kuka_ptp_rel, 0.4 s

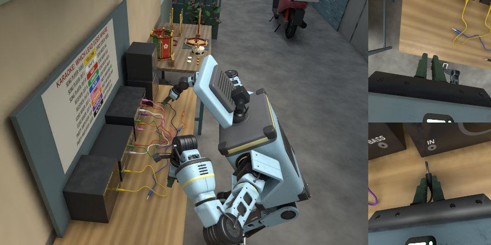R joints 132 84 -112 87 89 -39 4, 568 -598 823, 62 0 -78, 0 -100 0, 13. L joints 144 70 -73 124 107 -109 58, 405 326 1058, 24 0 -97, 1 -100 0, 12. Torso joints 322. Base. Camera 311 1086 1934, 5 -80 -60, -99 -10 4

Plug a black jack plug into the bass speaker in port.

R: PTP_REL {A1 -1.32, A2 -3.00, A3 0.69, A4 -6.44, A5 5.49, A6 0.40, A7 -5.76}
R: GRIP(0.0)
L: PTP_REL {A1 0.03, A2 0.07, A3 0.03, A4 0.06, A5 0.04, A6 -0.01, A7 0.00}
